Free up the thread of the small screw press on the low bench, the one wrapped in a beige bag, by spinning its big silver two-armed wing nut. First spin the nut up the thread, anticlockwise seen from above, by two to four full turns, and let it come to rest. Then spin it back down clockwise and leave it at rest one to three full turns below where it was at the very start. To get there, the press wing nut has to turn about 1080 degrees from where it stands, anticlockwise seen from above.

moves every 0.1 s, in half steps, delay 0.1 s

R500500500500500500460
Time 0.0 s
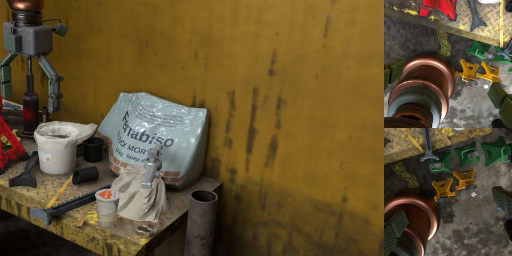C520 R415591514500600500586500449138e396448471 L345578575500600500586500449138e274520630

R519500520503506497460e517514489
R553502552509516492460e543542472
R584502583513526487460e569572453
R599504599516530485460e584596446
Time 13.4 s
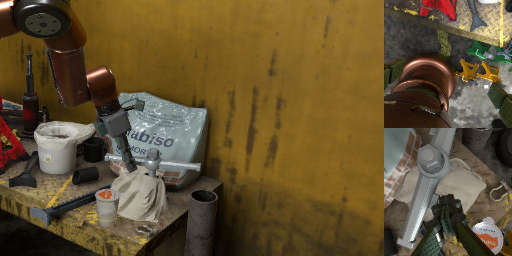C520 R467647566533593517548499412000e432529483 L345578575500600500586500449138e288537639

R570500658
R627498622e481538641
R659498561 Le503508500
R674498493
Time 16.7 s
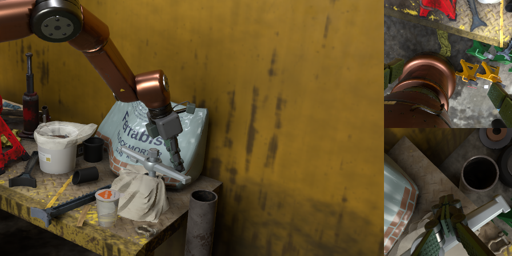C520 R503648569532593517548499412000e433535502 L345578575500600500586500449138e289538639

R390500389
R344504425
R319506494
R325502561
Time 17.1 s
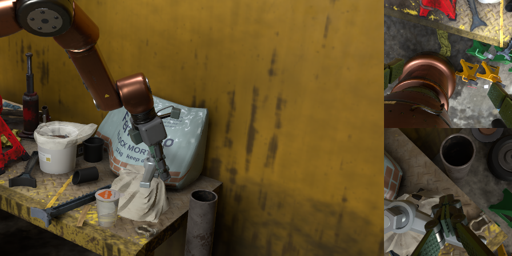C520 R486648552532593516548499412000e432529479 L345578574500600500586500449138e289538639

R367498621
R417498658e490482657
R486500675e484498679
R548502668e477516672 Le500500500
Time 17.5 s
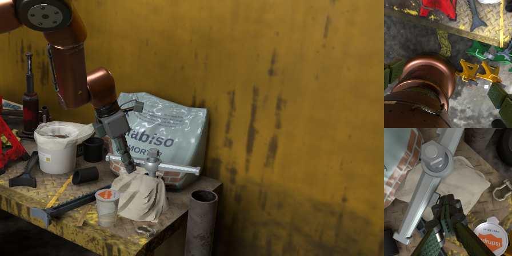C520 R467648567533593517548499412000e431526491 L345578575500600500586500449138e289538639

R611502632e481540644
R651498584e493562596
R670498511e506564541
R665500443e517554489
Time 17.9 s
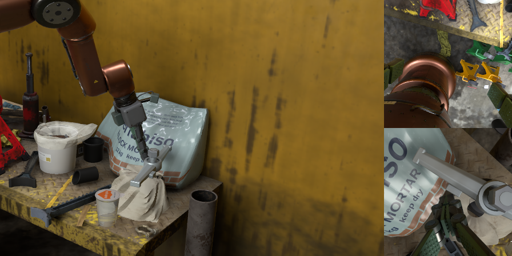C520 R483649590531594516548499412000e429534517 L345578575500600500586500449138e289538639

R631500379
R583496336
R511496319
R445500328
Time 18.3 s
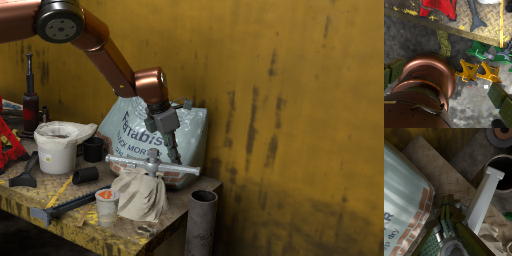C520 R503649572532593517548499412000e433535503 L345578575500600500586500449138e289538639

R378504374
R334506427
R316504500
R326502565
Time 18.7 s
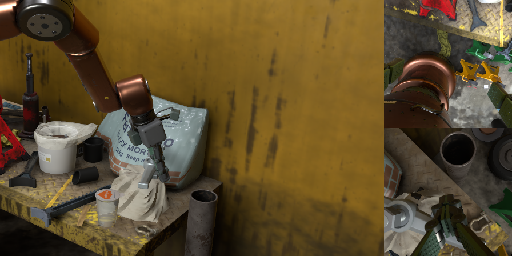C520 R489649553532593517548499412000e433531482 L345578575500600500586500449138e289538639

R368500625
R422500661
R493500677e483490684
R557500665e476514674
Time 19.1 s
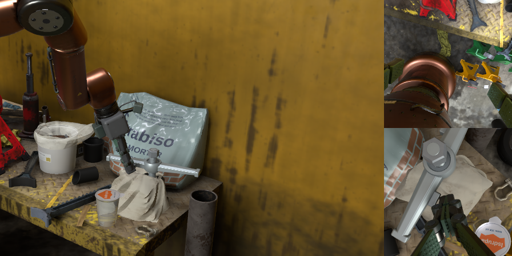C520 R466649571533593517548499412000e431528499 L345578575500600500586500449138e289538639

R617500626e481538638
R654498576e491558592
R670498506
R662498438e516548490
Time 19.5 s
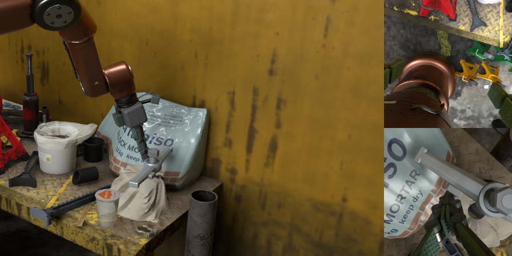C520 R481650590531594516548499412000e429532515 L345578575500600500586500449138e289538639

R626498375e521512438
R578496333e520476391
R506496319
R436498331
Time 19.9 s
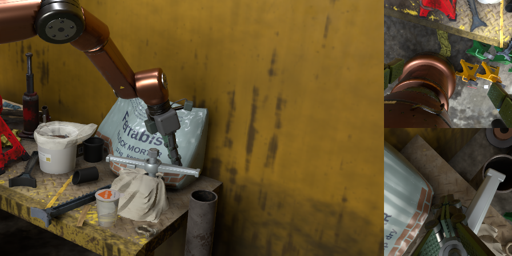C520 R503649572532593517548500412000e432534503 L345578575500600500586500449138e289538639

R372502376
R329506432
R315504507
R331500572e498492513
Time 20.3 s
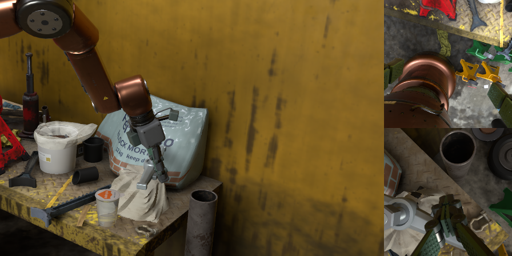C520 R488649553532593517548499412000e432529483 L345578575500600500586500449138e289538639

R375498630e497484603
R430500663e490484657
R504500668e484496674
R549498645e479512651
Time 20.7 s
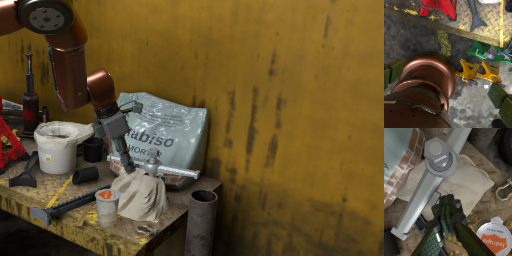C520 R466649572532593517548499412000e431528499 L345578575500600500586500449138e289538639

R527492580
R483488517
R464488482
R472492483
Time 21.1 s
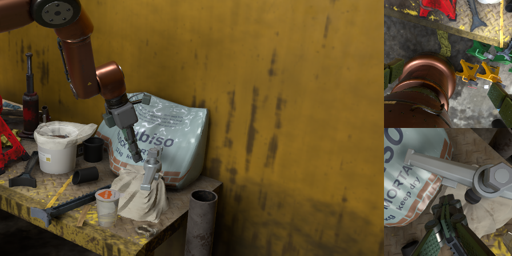C520 R470649585532594516548499412000e430528509 L345578575500600500586500449138e289538639

L500500500
hold
hold
hold
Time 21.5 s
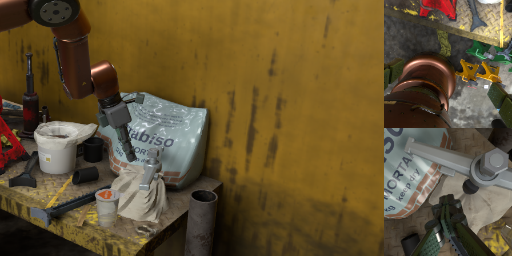C520 R467648583532593517548499412000e430527506 L345578575500600500586500449138e289538639

R500498500
R500498500500500500540
R499472499500500500540
R497432497500500500540
R492396494500500500540
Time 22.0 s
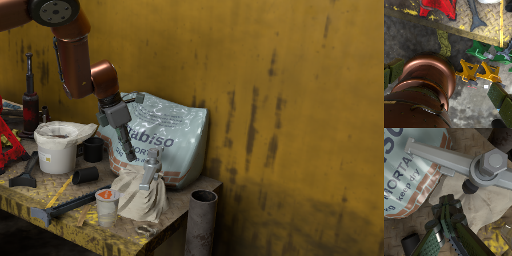C520 R467648583532593517548499412000e430527505 L345578575500600500586500449138e289538639

R483376491500500500540
R472372485500500500540
R461374480499500501540
R448382472499500501540e497490414
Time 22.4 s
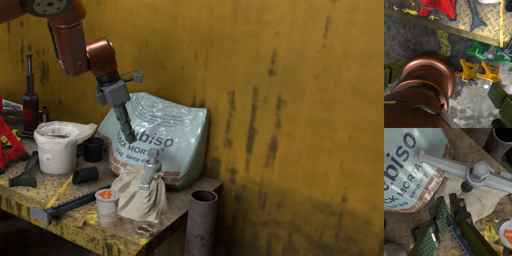C520 R464627581532593518548500412017e429520491 L345578575500600500586500449138e289538639

R435388465499500501540
R431406461499500501540
R433426462497500500540
R447450471497500500540
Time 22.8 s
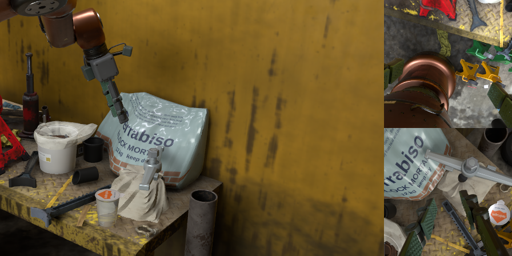C520 R454610576531593518548501412053e429521477 L345578574500600500586500449138e289538639

R466474482497502500540
R486488491499502501540
R494496497500500500540
R499498499500500500540
